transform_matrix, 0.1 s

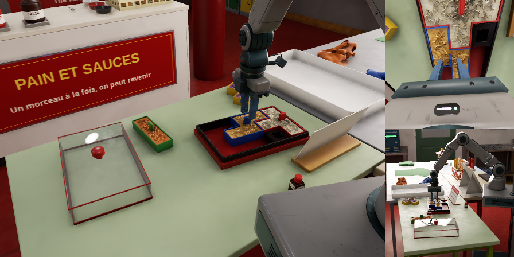R 569 85 76, 1 0 -100, -97 -22 -1, 33. Base. Camera -152 379 536, 82 -14 -56, -19 -98 -2
matrix: 0.225 -0.974 0.005 0.569 -0.974 -0.225 0.004 0.085 -0.003 -0.006 -1.000 0.076; gripper: 0.033
base: 0.000 0.000 0.000

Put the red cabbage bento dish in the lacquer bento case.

matrix: 0.293 -0.956 0.019 0.598 -0.956 -0.293 -0.011 0.074 0.016 -0.015 -1.000 0.101
